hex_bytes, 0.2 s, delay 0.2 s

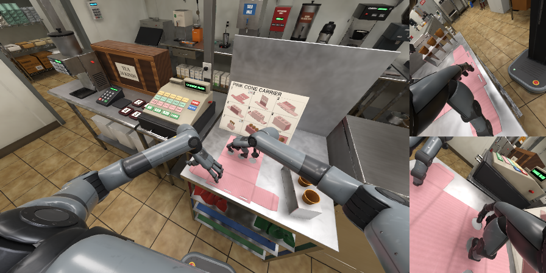R 178 625 480, 3 100 4, -78 0 62, 23, tips 17 19 107, 26 73 109, 6 44 75, -13 40 67. L -13 610 359, -13 99 6, -89 -14 44, 96, tips 17 37 106, 32 -130 107, 6 -131 107, -20 -131 104. Base. Camera 1530, 0 72 70, 100 0 0

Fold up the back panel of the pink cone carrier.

7F67FE864800800800C2E8008008008008008008008008008008008007EA7F48687FF7FB81A000800800800800800800800800800800800800800800800
